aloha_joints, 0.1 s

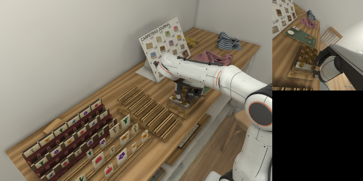R joints 18 -1 111 -64 88 75, 448 -267 902, -2 1 -100, -30 -96 -1, 26, tips 21 42 177, 34 90 179, 9 88 178, -14 57 94, -30 55 84. Torso joints 326. Base. Camera 92 474 1634, 52 -56 -65, -75 -66 -3
[0.320, -0.016, 1.942, -1.119, 1.534, 1.312, 0.19, 0.021, 0.042, 0.177, 0.034, 0.090, 0.179, 0.009, 0.088, 0.178, -0.014, 0.057, 0.094, -0.030, 0.055, 0.084, 0.326, 0.000, 0.000, 0.000]

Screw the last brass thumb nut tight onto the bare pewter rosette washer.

[0.376, -0.178, 2.107, -0.996, 1.156, 1.073, 0.11, 0.022, 0.053, 0.174, 0.033, 0.081, 0.177, 0.009, 0.081, 0.176, -0.014, 0.057, 0.091, -0.030, 0.056, 0.082, 0.326, 0.000, 0.000, 0.000]
